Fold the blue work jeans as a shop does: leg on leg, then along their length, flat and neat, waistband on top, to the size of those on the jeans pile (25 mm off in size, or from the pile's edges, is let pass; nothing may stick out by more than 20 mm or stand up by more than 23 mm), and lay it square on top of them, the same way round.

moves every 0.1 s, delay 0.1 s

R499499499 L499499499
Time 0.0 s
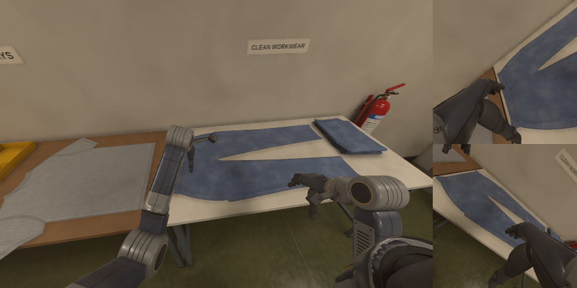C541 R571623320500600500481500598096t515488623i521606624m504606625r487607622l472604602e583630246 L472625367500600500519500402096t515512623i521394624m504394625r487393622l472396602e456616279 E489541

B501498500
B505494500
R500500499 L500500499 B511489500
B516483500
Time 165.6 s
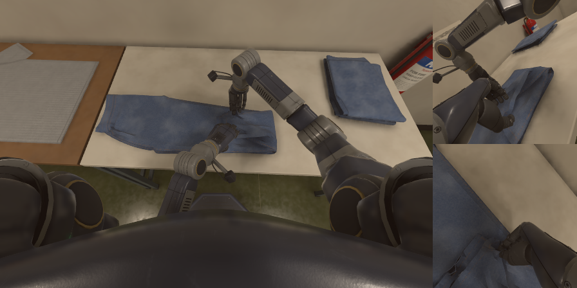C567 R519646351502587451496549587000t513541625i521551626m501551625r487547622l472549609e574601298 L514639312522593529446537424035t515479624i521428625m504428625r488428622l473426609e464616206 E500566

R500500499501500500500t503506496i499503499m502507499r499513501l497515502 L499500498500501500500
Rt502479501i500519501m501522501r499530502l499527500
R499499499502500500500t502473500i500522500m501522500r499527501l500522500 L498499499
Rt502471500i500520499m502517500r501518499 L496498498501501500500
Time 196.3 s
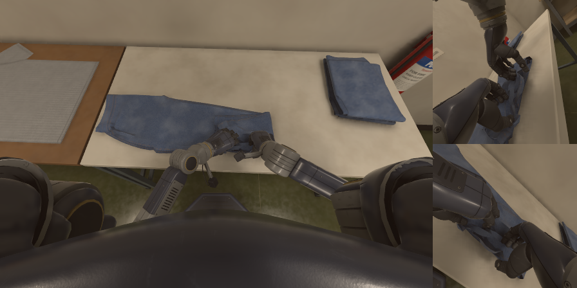C567 R537649309500600500495500600042t515517624i521575625m504574625r487575622l472576609e608605244 L513651313522590536420538454035t514478625i521428625m504428625r488428622l473426609e445623217 E500566

hold
Lt500512500
L498503499
hold
R499498500 Lt501511500
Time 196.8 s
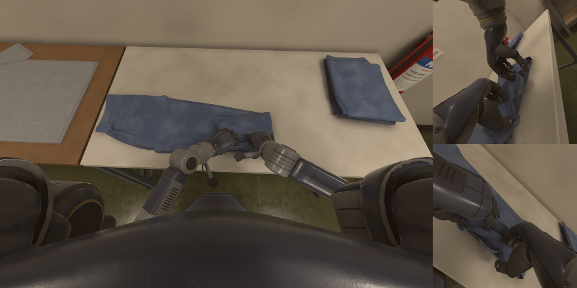C567 R537649309500600500495500600042t515518625i521575625m504575625r487575622l472578609e608605244 L513651313522591536420538454037t514480624i521428625m504428625r488428622l473426609e445623217 E500566

R499495500 L498504499
R500491500 Lt501509501
R500487500 Lt501506501i500501500r500502499l500502500
R501482504499499500500 Lt501495500i500504500m500502500r500506499l500505500
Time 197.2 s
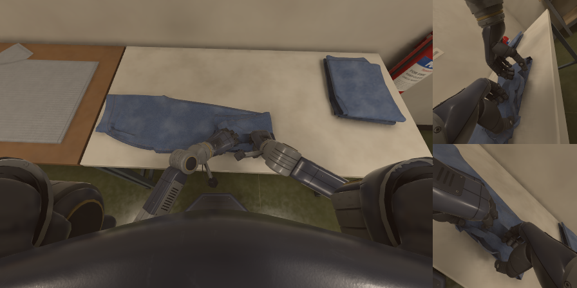C567 R538647309500600500495500600042t515518625i521575625m504575625r487575622l472578609e608605245 L513651313522590536420538454037t514481624i521428625m504428625r488428622l473426609e445623217 E500566

R502479510497498499500 Lt502487498i500507499m500504499l500506500
R503479517496497499500 Lt502486497i500508498m500504499
R503481523496497500500 L500502500t501492499i500505499m500504500r500504500l500504500
R502485527495496500500 L500501500500500500500t500499500i500502500l500504500
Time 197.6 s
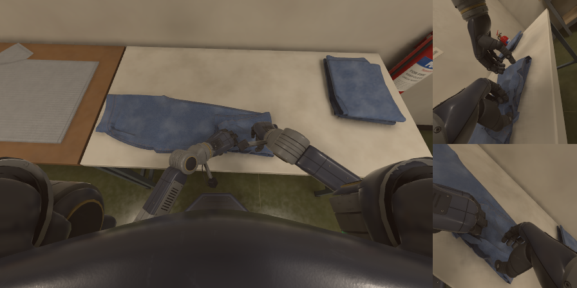C567 R539639313501600496493504600042t515518625i521575625m504575625r487575622l472578609e606606249 L513652313522591536420538454023t515470623i521434625m504431624r488433621l472431609e445623217 E500566

R498490528495496499500 Lt500503501i500500501r500504500
R493493529495496499500 L500501500m500502500r500503500l500503500
R489495531495496499500 Lt500503501r500503500l500502500
R486496530495496499500 Lt500503501l500502500
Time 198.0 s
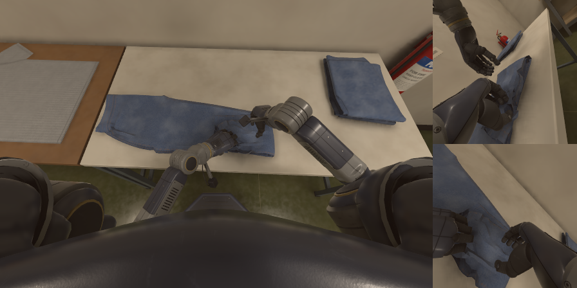C567 R538634325502599488486512598042t515518625i521575625m504575625r487575622l472578609e601608264 L513652313521591536420537454019t516469623i521435625m504434625r488437621l472435609e445623217 E500566

R483497527495496499500 Lt500504501
R481498522496496499500e489486535 Lr500501500l500501500
R480501517497497499500 Lt499504501
R478505513498497500500 L500502499
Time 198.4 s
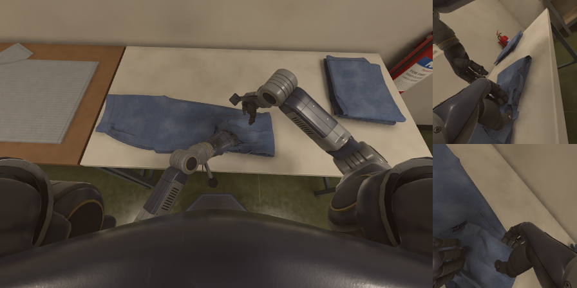C567 R531633337505598480480521596042t515518625i521575625m504575625r487575622l472578609e596602281 L513652313522591536420537454019t516470623i521436625m504435625r488439621l472437609e445623216 E500566

R476508509498497500500
R477509507498498500500
R479510505499499500500
R484508502499499500500
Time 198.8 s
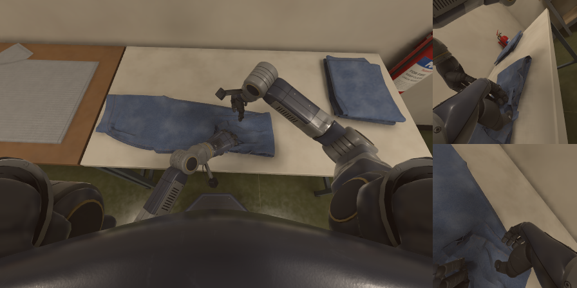C567 R521636342506597476476525594042t515518625i521575625m504575625r487575622l472578609e589601290 L513653313522591536420538454019t515470623i521436625m504435625r488440621l472437609e445623217 E500566

R489505500
R494502500
R498501500
hold
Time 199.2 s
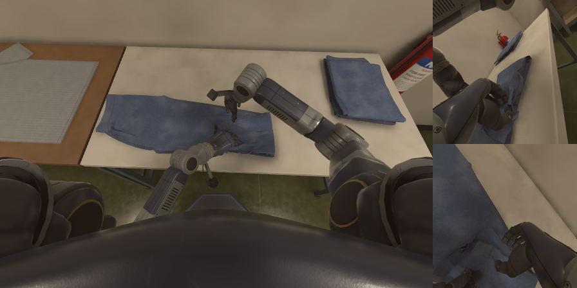C567 R516639343506597475476526593042t515518625i521575625m504575625r487575622l472578609e585601293 L513653313522591536420538454019t515470623i521436625m504435625r488440621l472437609e445623217 E500566

hold
hold
R498500498501500500500
R495502498503500500500
R493505497505501501500
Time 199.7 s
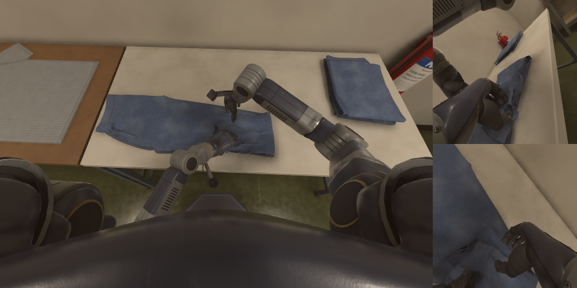C567 R515639343506597476476525594042t515518625i521575625m504575625r487575622l472578609e585602292 L513653313522591536420538454019t515470623i521436625m504435625r488440621l472437609e445623216 E500566

R492508497506502501500e500505495
R492510497507503501500
R493512496507503502500
R495515496
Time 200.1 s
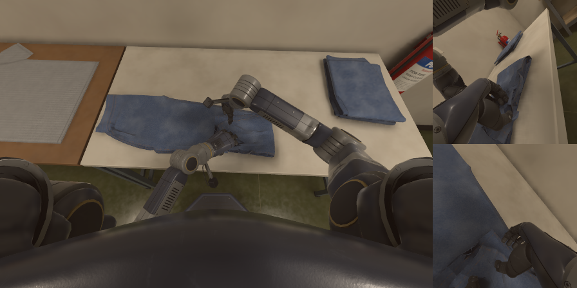C567 R512643342504599484478517596042t515518625i521575625m504575625r487575622l472578609e585604290 L513653313522591536420538454019t515470623i521436625m504435625r488440621l472437609e445623217 E500566

R496516497502501500500
R497514498
R499510498
R500505499
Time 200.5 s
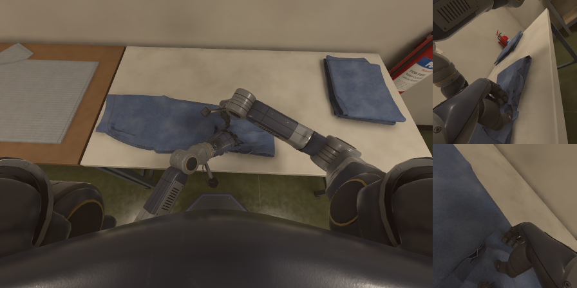C567 R510650341503599488480513597042t515518625i521575625m504575625r487575622l472578609e584608286 L513653313522591536420538454019t515470623i521436625m504435625r488440621l472437609e445623217 E500566

hold
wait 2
Rt500506500i500495500m500495500r500494500l500494500
R500499498
Rt500506500i500495500m500495500l500494500
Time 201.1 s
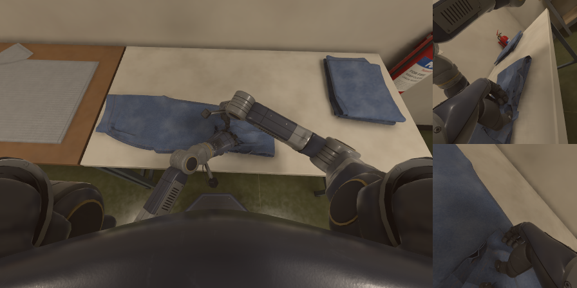C567 R511651341503599488480513597040t515519625i521574625m504575625r487575622l472577609e584608286 L513653313522591536420538454019t515470623i521436625m504435625r488440621l472437609e445623217 E500566

R499499498t500505500i500495500m500495500r500494500l500494500
R499499498t500505500i500495500m500495500r500494500l500495500
R500499498t500505500i500495500m500495500r500494500l500495500
R500499498t500505500i500495500m500495500r500494500l500495500
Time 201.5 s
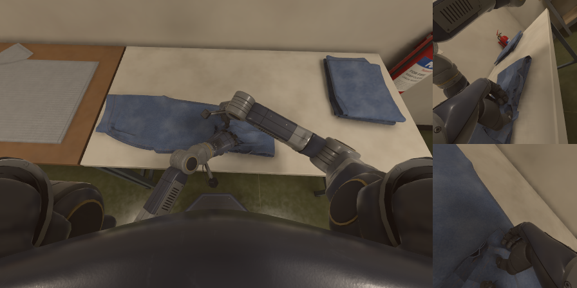C567 R510650340503599488480513597026t515526625i521567625m504568625r487566622l472569609e584608285 L513653313522591536420538454019t515470623i521436625m504435625r488440621l472437609e445623217 E500566

R500499498t500505500i500495500m500495500r500494500l500495500
Rt500505500i500495500m500495500r500494500l500495500
R500500499t500506500i500495500m500495500r500494500l500496500
Rt500506500i500495500m500495500r500494500l500496500
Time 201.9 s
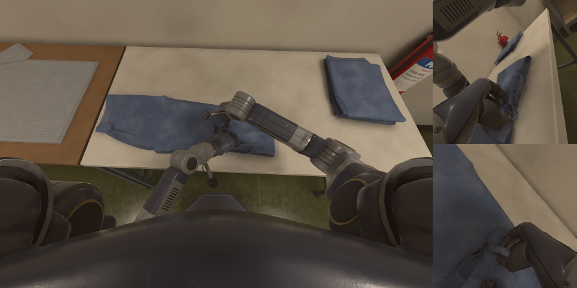C567 R511650340503599488480512597015t515531625i521561626m504562625r487559622l472563609e584608285 L513653313522591536420538454020t515470623i521436625m504435625r488440621l472437609e445623217 E500566

R500500498t500506500i500494500m500495500r500494500l500496500
Rt500506500i500494500m500495500r500494499l500495500
R500500498t500507499i500493499m500494499r500494499l501495500
Rt500508499i500493499m500494499r500495500l501495500
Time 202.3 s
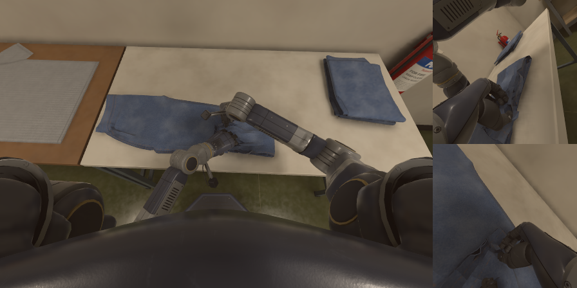C567 R511650339503599488480512597004t515537625i521555626m504556626r487552622l472558609e584609285 L513653313522591536420538454020t515470623i521436625m504435625r488440621l472437609e445623217 E500566

R499501499t500508499i500493499m500494500l500495500
Rt500503499l500496500
Rm500493499l500496500
Rt501520493i498490496m501494496
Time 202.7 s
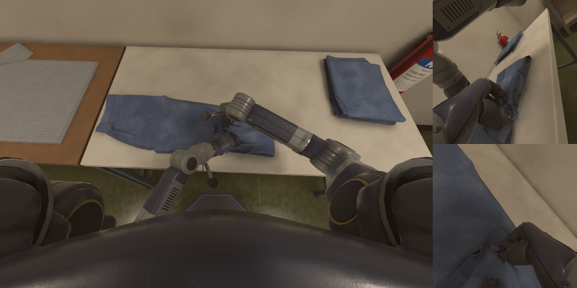C567 R510651339503599488480512597000t515537626i522552626m503552627r487547622l472552609e584609285 L513653313522591536420538454019t515470623i521436625m504435625r488440621l472437609e445623217 E500566

Rt503535485i498484493m501492494
Rt505546477i497479490m502489493
R500499499t506544477
hold
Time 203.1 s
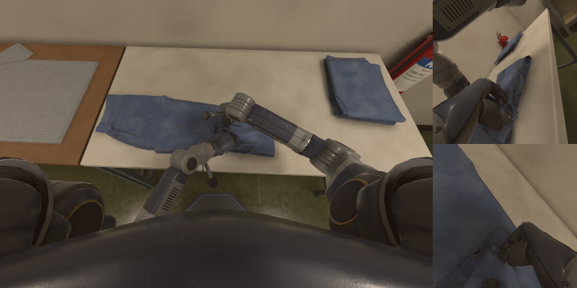C567 R510651339503599488480513597000t514538626i519549625m504553626r487547622l472549609e584609285 L513653313522591536420538454020t515470623i521436625m504435625r488440621l472437609e445623217 E500566

R500500499
hold
hold
R500498500
R500496500499500500500
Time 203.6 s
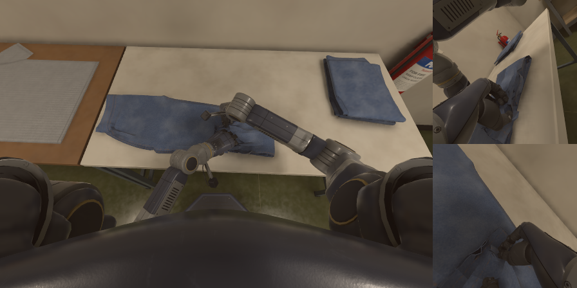C567 R510650339503599488480513597000t514539626i522548625m508553627r487547622l472549609e584609285 L513653313522591536420538454019t515470623i521436625m504435625r488440621l472437609e445623217 E500566

R500493501498501500500
R500491503498502500500
R499492504497502500500
R499493505497503500500
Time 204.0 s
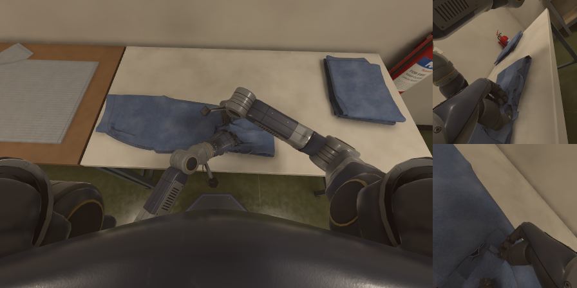C567 R510647340503599485481515597000t514539626i522548625m508553627r487547622l472549609e583608287 L513653313522591536420538454019t515470623i521436625m504435625r488440621l472437609e445623217 E500566

R499496505497503500500
R499498506496502499500e496493512
R499499508496502499500e495492513
R498498509497503500500e494493510
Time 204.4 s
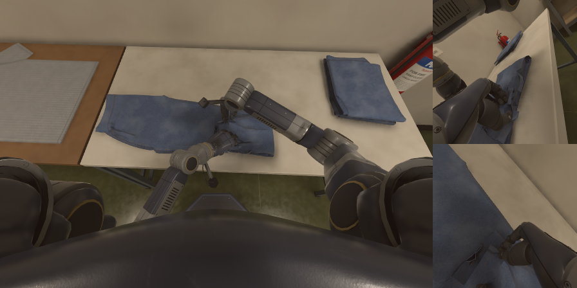C567 R510646343503598479485521597000t514539626i522548625m508553626r487547622l472549609e582605291 L513652313522591536420538454019t515470623i521435625m504435625r488440621l472437609e445623217 E500566

R498499509497503500500
R499499510497503499500
R498499510497502499500 Ll500501500
R498499509497502500500
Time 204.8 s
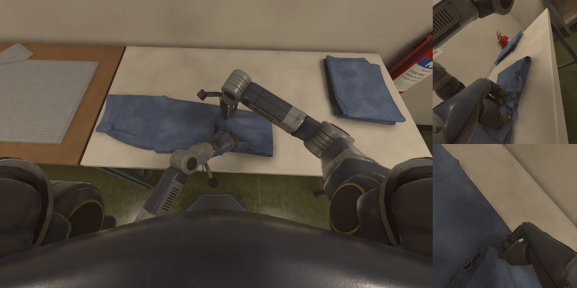C567 R510646347503596474490527596000t514539626i522548625m508553626r487547622l472549609e579603295 L513653313522591536420538454019t514470623i521435625m504435625r488440621l472438609e445623217 E500566

R499499507 L500502499
R500498505500501500500
R500498503 L500502498r500501500
L500503498
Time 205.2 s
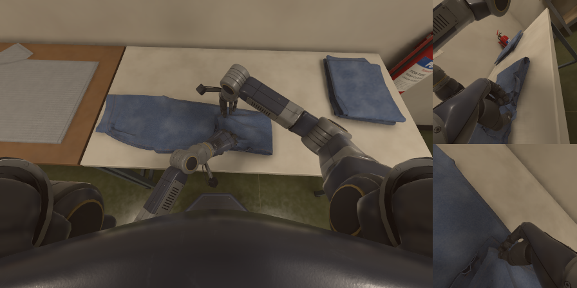C567 R509646349502596471491529595000t514538626i522548625m508553626r487547622l472549609e577601297 L513653314522591536420538454020t513470623i521435625m504435625r488440621l472438609e445623217 E500566

hold
hold
R500500500 L501503497
R501501499 L502503495
R501501499 L502503493
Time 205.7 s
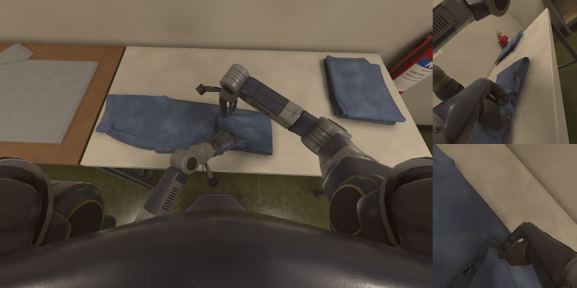C567 R509646349502596471491529595000t514539626i522548625m508553626r487547622l472549609e577601297 L513653314521591537420538454020t512470623i521435625m504435625r488441621l472438609e445623217 E500566

R501501499 L502502493
R501501498 L501502493
R501501498 L501502494
R501502498 L501502494
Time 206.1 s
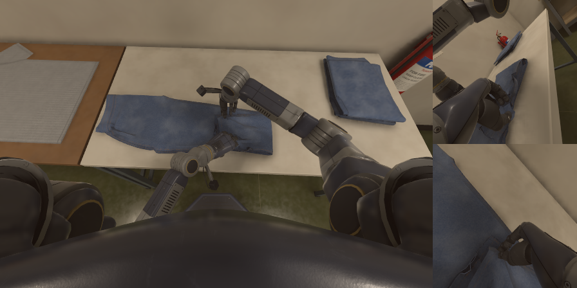C567 R509647348502596471491529595000t514539626i522548625m508553626r487547622l472549609e577602297 L513653311521591537420538454020t512470623i521435625m504435625r488441621l472438609e445622215 E500566

R501502498 L501502493
R500502497 L501501493
R500501497 L502501494
R500501498 L502502494
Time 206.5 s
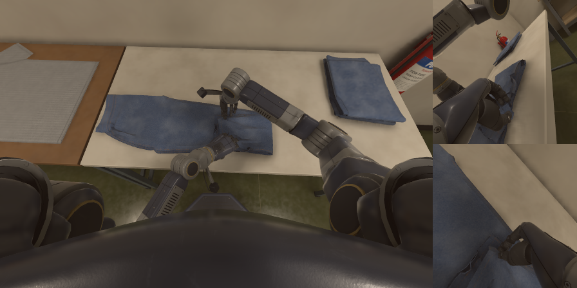C567 R510648348502596471491529595000t514539626i522548625m508553626r487547622l472549609e577602296 L514653310522591536420538454020t512470623i521435625m504435625r488441621l472438609e444621213 E500566

R501501498 L501502494
R501502498 L501501493
R500501498 L501501493
L501501496
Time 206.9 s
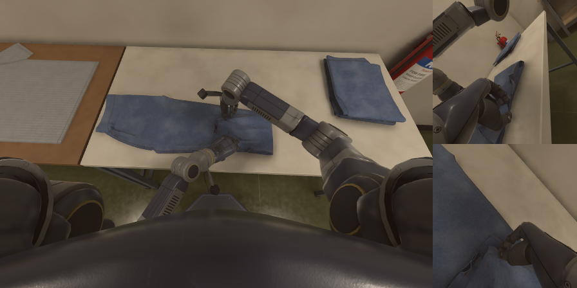C567 R510649347502596471491529595000t514539626i522548625m508553626r487547622l472549609e578603295 L514653308521591536420537454020t513470623i521435625m504435625r488441621l472438609e444621212 E500566

R500500499 Lt502506501i500495500m500495500r500489500l500489500
Lt503510501i500493500m500492500r500487500l499487500
Lt503511501r500490500l500489500
Lt503512501m500497500r500495500
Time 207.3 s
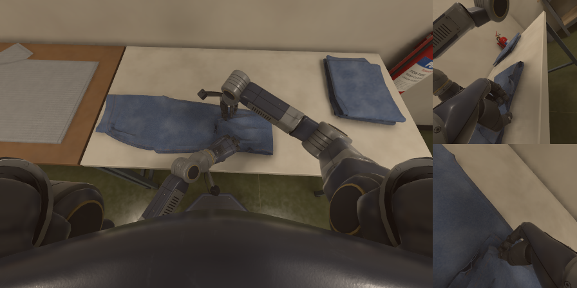C567 R510649347502596471491529595000t514539626i522548625m508553626r487547622l472549609e578603295 L515653307522591536420538454027t513472623i521430625m504429625r488430621l472428609e444621211 E500566

Lt503512502
Lt503512502
Rt505538481i497484492m497488494r500502500l500501501 L499501498t504512502
Rt503519491i499499499m497497496r500508500l497508501 L499498497t504512502
Rt501496498i500513501m497509499r500517500l499516501 L498493497
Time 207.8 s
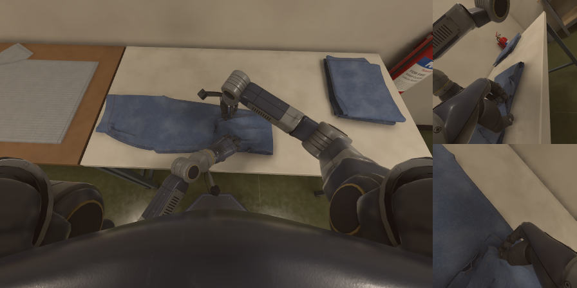C567 R510649347502596471491529595000t514539626i522548625m508553627r487547622l472550609e578603295 L515652307522591536420538454033t515476624i521428625m504428625r488428621l472426609e444621211 E500566

Rt501486499i500517501m498513499r500517500l500517500 L497487496t502509501
R500497499t502482500i499518500m498514500r501512500l501513499 L496481496t499500500
R500494500t500487501i499511499m499508500r501507500 L493480497499500499500t498494499
R500489501t500496500i499503499l501503499 L490480498497500498500t498492499
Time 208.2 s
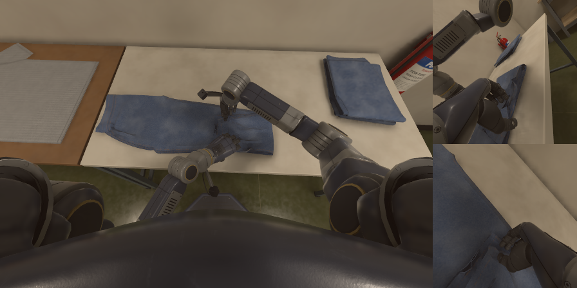C567 R510649347502596471491529595020t515530624i522564626m505565625r487565622l472567610e578603295 L513647306522591536420537454044t518487625i521428625m504428625r488428621l472426609e444620210 E500566

R500484501 L487481498496500498500t498494499
R501481501501499500500m500499500 L483482498496500498500
R503481500503497500500e507492504 L479484498496500497500
R507482500504495500500 L476485498496500497500t500499500
